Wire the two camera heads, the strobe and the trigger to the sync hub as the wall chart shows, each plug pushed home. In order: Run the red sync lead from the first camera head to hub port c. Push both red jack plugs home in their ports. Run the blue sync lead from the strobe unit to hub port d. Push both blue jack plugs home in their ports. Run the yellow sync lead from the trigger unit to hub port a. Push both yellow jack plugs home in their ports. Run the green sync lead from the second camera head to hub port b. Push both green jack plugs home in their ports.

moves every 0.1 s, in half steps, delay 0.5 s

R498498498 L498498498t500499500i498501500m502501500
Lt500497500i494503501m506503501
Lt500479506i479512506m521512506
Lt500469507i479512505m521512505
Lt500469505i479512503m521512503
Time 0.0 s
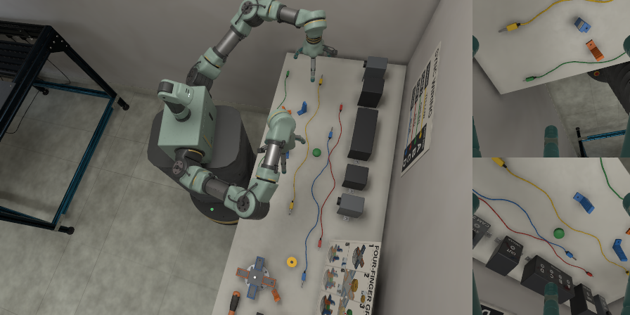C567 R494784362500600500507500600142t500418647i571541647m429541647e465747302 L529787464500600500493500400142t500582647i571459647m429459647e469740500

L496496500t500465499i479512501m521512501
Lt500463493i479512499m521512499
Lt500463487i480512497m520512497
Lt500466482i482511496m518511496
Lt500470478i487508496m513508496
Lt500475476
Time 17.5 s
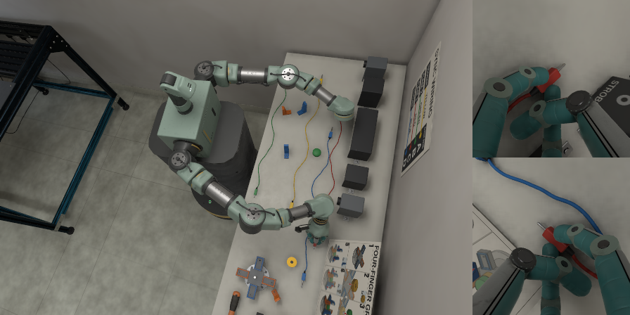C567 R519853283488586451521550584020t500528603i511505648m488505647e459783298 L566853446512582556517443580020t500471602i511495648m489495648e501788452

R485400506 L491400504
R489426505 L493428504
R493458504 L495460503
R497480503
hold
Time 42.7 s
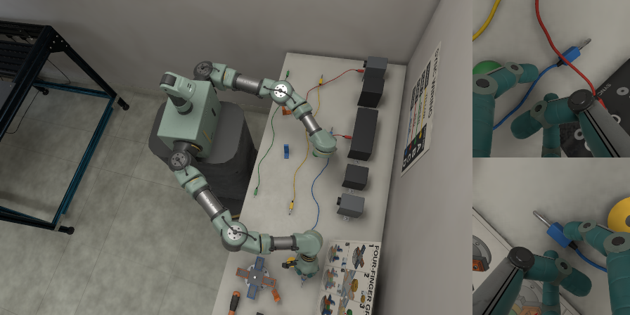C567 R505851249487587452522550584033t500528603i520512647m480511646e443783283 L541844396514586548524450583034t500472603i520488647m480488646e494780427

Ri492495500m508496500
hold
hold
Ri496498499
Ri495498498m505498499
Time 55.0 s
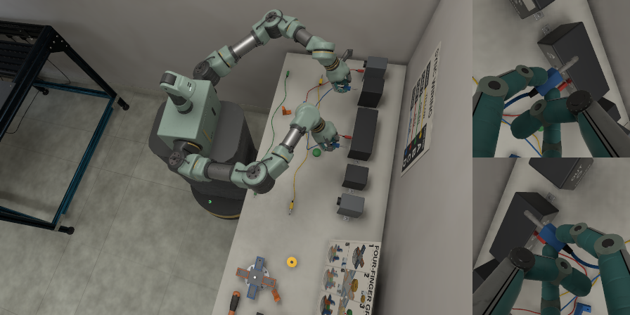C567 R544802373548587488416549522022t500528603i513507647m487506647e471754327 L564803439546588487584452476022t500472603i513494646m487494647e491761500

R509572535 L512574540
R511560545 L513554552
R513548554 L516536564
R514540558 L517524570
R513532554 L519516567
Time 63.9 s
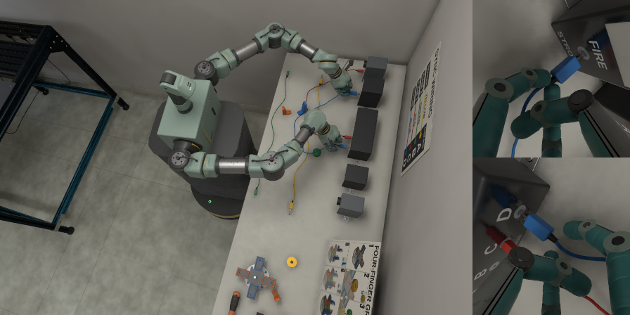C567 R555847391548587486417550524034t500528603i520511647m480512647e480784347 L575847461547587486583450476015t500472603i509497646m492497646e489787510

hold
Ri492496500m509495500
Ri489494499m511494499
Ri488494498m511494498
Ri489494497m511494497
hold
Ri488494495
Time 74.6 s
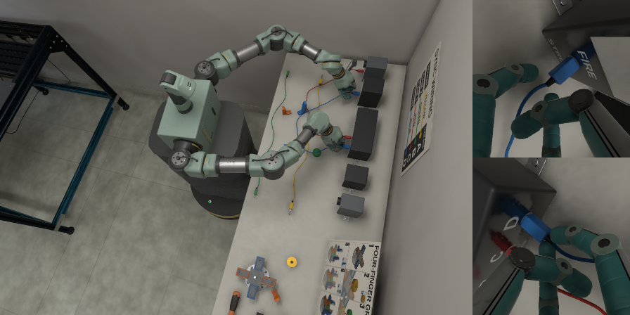C567 R558847390548587486417550525018t500528602i511503644m489501644e480785349 L578847460548587485583450476033t500472603i520489647m480489647e491788506

Rt500500501m501502501
hold
Rt500500502i499501501
hold
hold
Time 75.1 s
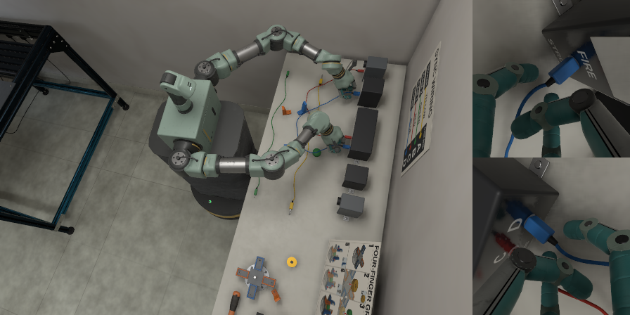C567 R558847390548587486417550525034t500528600i521511646m479510646e480785348 L578847460548587485583450476033t500472603i520489647m480489647e491788506

R492482500 L494480499
R488462501 L488462501
R480430501 L481430505
R469408499500504500500 L471408507500496500500
R456400490500512500500 L464398511500488500500
R445406477500524500500 L457406517502478500500
R433430455500538500500 L454430522502464500500
R426456434500550500500 L452456524500450500500
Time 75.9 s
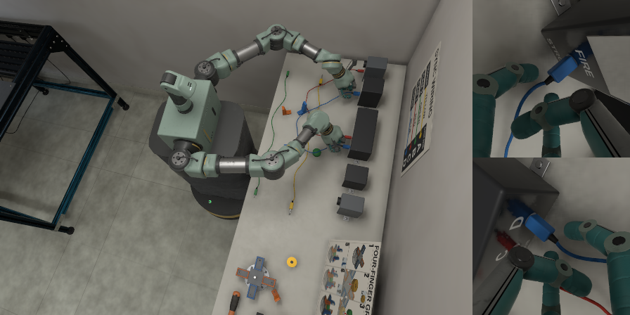C567 R558845390548587486417550525034t500528602i520512647m480511646e480783348 L578845460548587485583450476033t500472603i520488647m480489647e490787507

R420480419500558502500 L451478527500440500500
R416492411500564502500 L449490529500436500500
R413496408500566502500 L450496531500434500500
R412500409498568500500 L448498529500434500500
R412506410498568500500 L448504529500434502500
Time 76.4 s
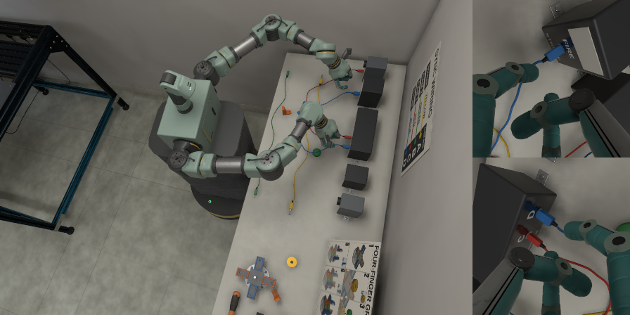C567 R549826387547586481421551534034t500528602i520512647m480511646e478769343 L571826463549587491585450485033t500472603i520488647m480489647e487776513

R412514410499568502500 L448510529500434502500
R412524409500568502500 L448522529502434501500
R412530409500568502500 L448530529502432500500
R410536409500568500500 L448534529502434500500
R410540409500566500500 L446538532500434500500e511506485
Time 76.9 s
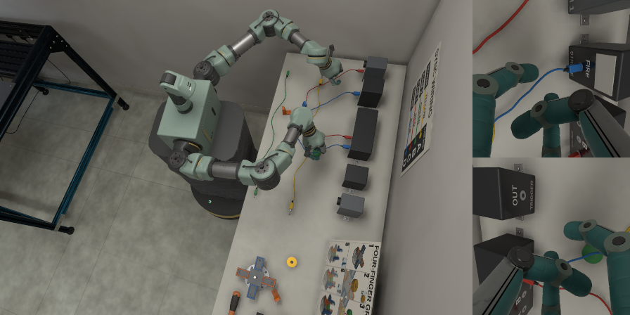C567 R531824369534586463443550565034t500528603i520512647m480511646e474762331 L561824470548587513583450524033t500472603i520488647m480489647e485773515

R412544410500566502500 L448542531500434500500e509498485
R417546415500562502500e469534433 L449544529500436500500e509502485
R430548427500554502500 L458546523500446500500
R444550440498544500500 L469548518500456502500
R465546459498530500500 L481546513500470502500
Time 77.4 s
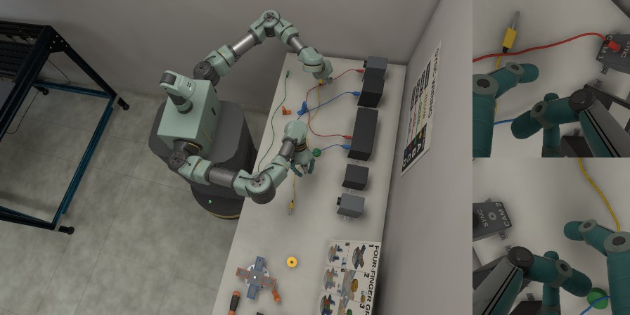C567 R512829350512587451481550585034t500528602i520512647m480511646e470763319 L550829477536587535562450561033t500472603i520488647m480489647e486772513

R480538476498518500500 L491538506
R491524488500508500500 L495522503500492500500
L498508500
hold
L498498499
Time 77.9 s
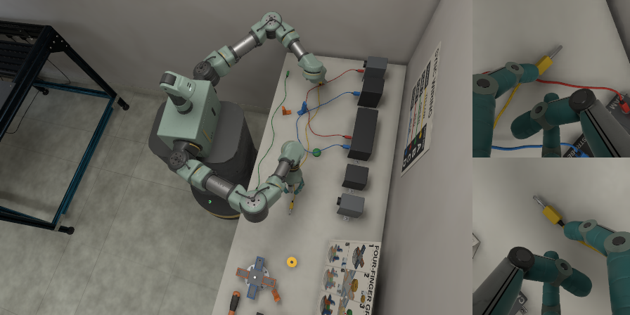C567 R496839333490587451518550585034t500528602i520512647m480511646e464770305 L540839484518587547531450581033t500472603i520488647m480489647e487774511

hold
hold
hold
hold
R500498500
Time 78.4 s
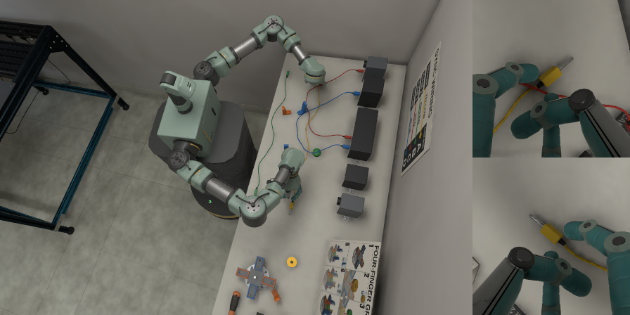C567 R493845330486586452525550583034t500528602i520512647m480511646e462775302 L539845485514587548524450583033t500472603i520488647m480489647e488777511

hold
hold
R498498500
hold
hold
hold
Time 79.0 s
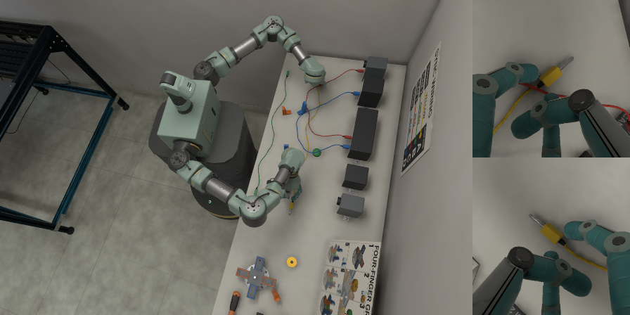C567 R493845330486586452525550583034t500528603i520512647m480511646e462775302 L539845485514587548524450583033t500472603i520488647m480489647e488777511

R501504489 L507502504
R507512480 L516510508
R513524470 L526522512
R517532467 L528530514
R512536474 L521536511
R504534484 L512534505
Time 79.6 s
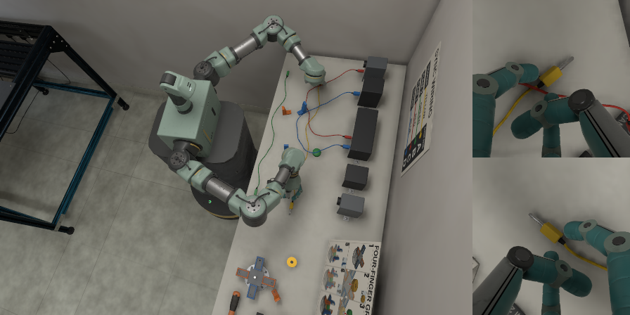C567 R494845330486586452525550583034t500528603i520512647m480511646e463775303 L539845485514587548524450583033t500472603i520488647m480489647e488777511

R499526494 L502526501500502498500
R498516499 L498514500
L498506500
hold
hold
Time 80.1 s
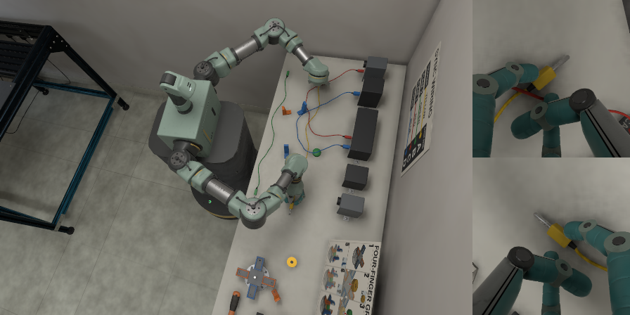C567 R496850325486586452525550583034t500528602i520512647m480511646e462778301 L544850487514587548525450583033t500472603i520488647m480489647e489781509

hold
hold
hold
Li492505500m508504500
hold
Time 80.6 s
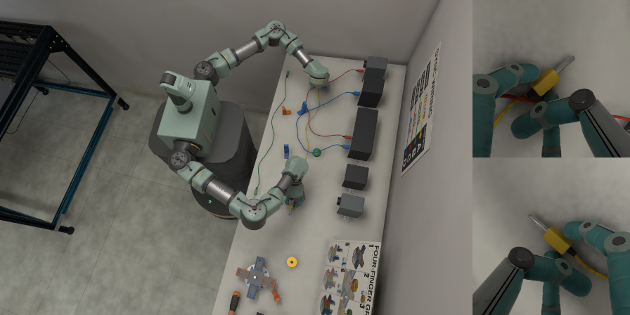C567 R497854324486586452525550583034t500528602i520512647m480511646e462781301 L545854487515587548525450583033t500472603i520488647m480489647e489783509

hold
hold
Li495502499m505502499
Li493502498m507503498
Li491502497m509503497
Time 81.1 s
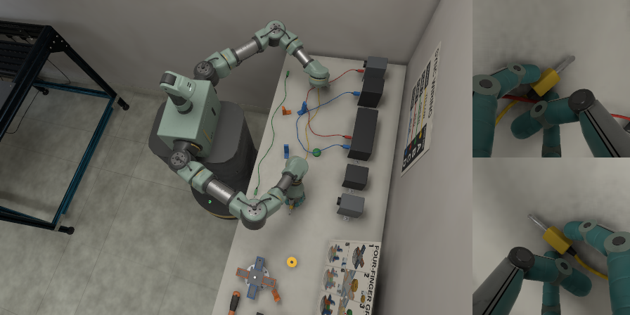C567 R497854324486586452525550583034t500528603i520512647m480511646e462781301 L545854487515587548525450583028t500472603i517491647m483491647e489783509

Li489502495m511503495
Li488501494m512502494
Li487501493m513502493
hold
hold
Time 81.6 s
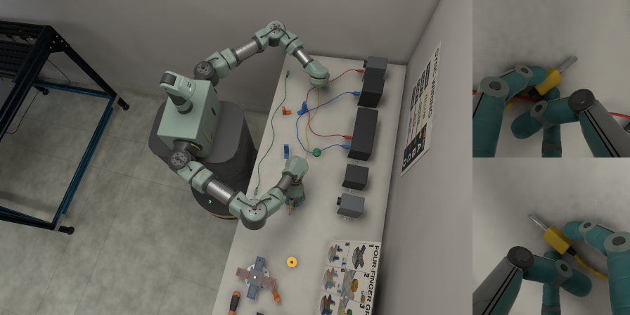C567 R497854324486586452525550583034t500528602i520512647m480511646e462781301 L545854487515587548525450583023t500472603i514493648m486493648e489783509

hold
hold
Ri492495500m509495501
hold
Rm507496500
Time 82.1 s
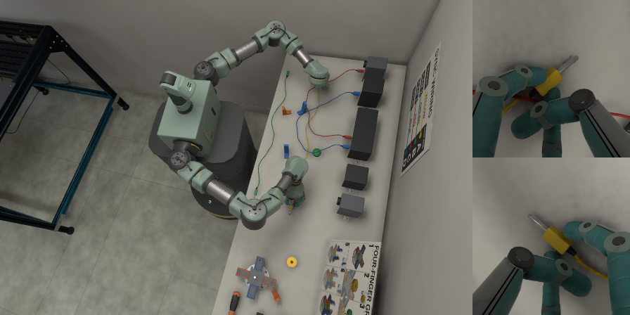C567 R497854324486586452525550583034t500528602i520512647m480511646e462781301 L545854487515587548525450583022t500472603i513494646m487494646e489783509

Ri496498499
Ri494498498m505498498
Ri492497497m507498497
Ri491497496m509498496
Ri490497495m511498495
Ri489498495m512499495
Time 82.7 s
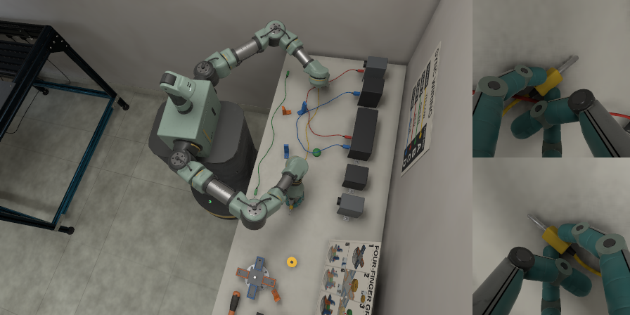C567 R497854324486586452525550583025t500528602i515508648m486507648e462781301 L545854487515587548525450583022t500472603i513494646m487494646e489783509

Ri488499494m514499494
hold
hold
hold
R498490499 L498488499
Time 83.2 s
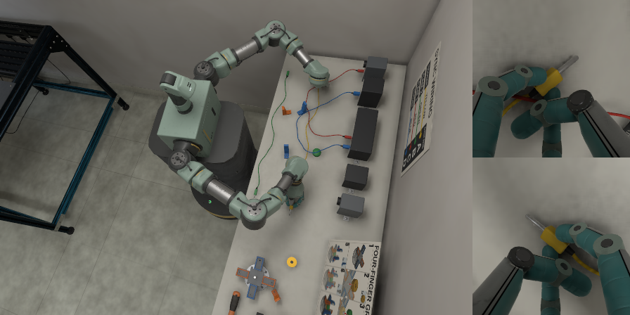C567 R497854324486586452525550583022t500528603i513506647m486506647e462781301 L545854487515587548525450583022t500472603i513494646m487494646e489783509

R500480498 L498478499
R500458498 L500456498
R501440498 L500438500
R501416498 L502416500
R501402498 L502402500
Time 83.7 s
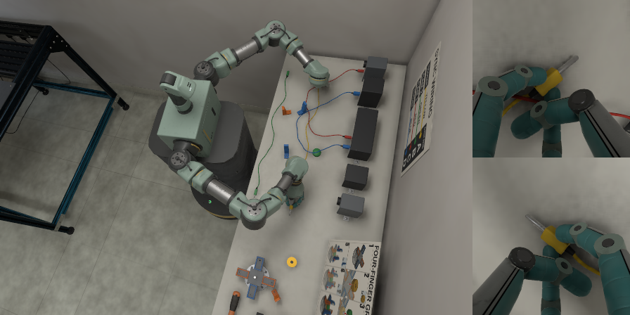C567 R497854324486586452525550583022t500528603i513506646m487507647e462781301 L545854487515587548525450583022t500472603i513494646m487494646e489783509

R501390498 L503390497
R500386498 L503384497
R492388500 L494386501
R481396505 L483394504
R455418511500500502500 L456416513
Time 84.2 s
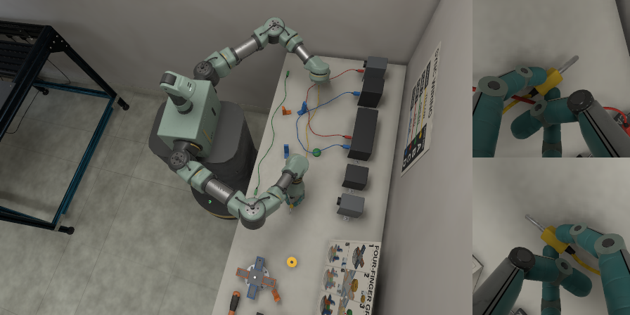C567 R497845324486586452525550583022t500528602i513506646m487507647e461775301 L545845487515587547525450583022t500472603i513494646m487494646e489778509

R431438519 L431438519
R407462525 L406460527
R394474530 L394474530
R390484531e478486485 L390484531e446482559
R398488527500500500500 L398488529e446482550
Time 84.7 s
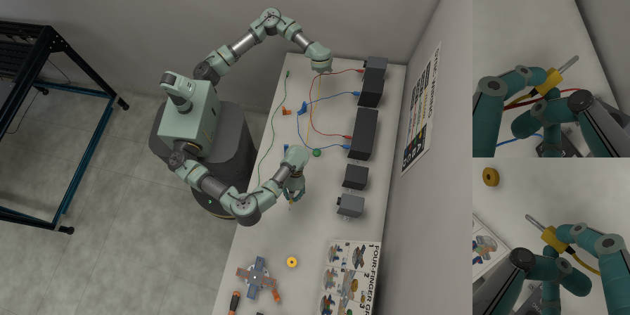C567 R497823324486587452525550583022t500528603i513506646m487507647e457758301 L545822487515587547525450583022t500472603i513493646m487494646e486764510

R417492523 L417492524
R438496515 L438494517
R465496509 L465496509
hold
hold
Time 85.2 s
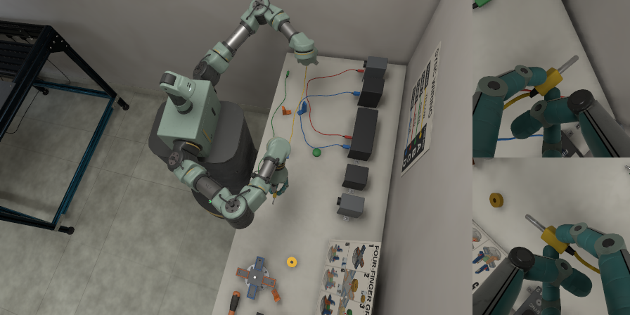C567 R479814329486587452524550583022t500528602i513506646m487507647e451752298 L527814493515587547525450583022t500472603i513493646m487494646e476758521

hold
L496496499
hold
hold
hold
